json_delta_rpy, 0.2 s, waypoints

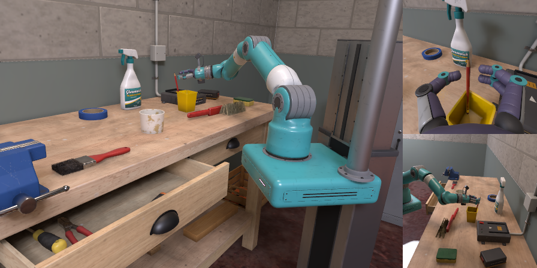R 347 -574 1040, 93 -33 -17, -32 -95 7, 26, tips 0 -21 108, 10 20 110, -10 20 110. Camera 478 843 1214, -16 -94 -30, -99 16 4

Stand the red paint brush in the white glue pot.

{"arm": {"position": {"x": -28.1, "y": 11.3, "z": 10.6}, "rotation": {"roll": 0.0, "pitch": -0.1, "yaw": 0.3}, "grip": 0.40, "thumb": {"thumb_x": 0.0, "thumb_y": -8.3, "thumb_z": 0.0}, "index": {"index_x": 0.0, "index_y": 8.4, "index_z": -0.1}, "middle": {"middle_x": 0.0, "middle_y": 8.4, "middle_z": -0.1}}}
